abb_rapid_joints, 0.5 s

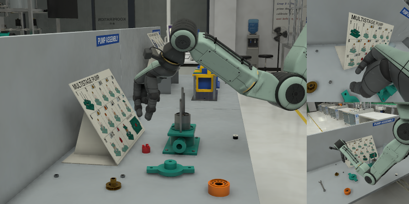R joints -22 24 101 -33 -101 60, 665 135 193, 11 9 -99, 67 -74 0, 14, tips 20 33 148, 21 79 150, 8 52 90, -13 48 80. Torso joints 746. Base. Camera 432 1219 448, 18 -96 -20, -98 -18 -1
MoveAbsJ [-22.4,23.9,100.9,-32.7,-101.1,59.7], vmax, fine, tool0;
g_MoveTo 13.7;
Set_thumb [19.6,33.0,148.3];
Set_index [20.7,79.1,149.8];
Set_middle [7.7,52.5,89.6];
Set_ring [-13.4,48.5,79.6];
Set_torso [745.5];
Set_base [0.0,0.0,0.0];

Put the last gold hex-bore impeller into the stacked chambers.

MoveAbsJ [-26.5,32.1,76.9,-30.4,-87.2,56.6], vmax, fine, tool0;
g_MoveTo 14.0;
Set_thumb [19.8,32.8,148.3];
Set_index [20.6,79.5,149.8];
Set_middle [7.5,52.4,90.1];
Set_ring [-13.4,48.5,79.5];
Set_base [0.1,0.0,0.0];
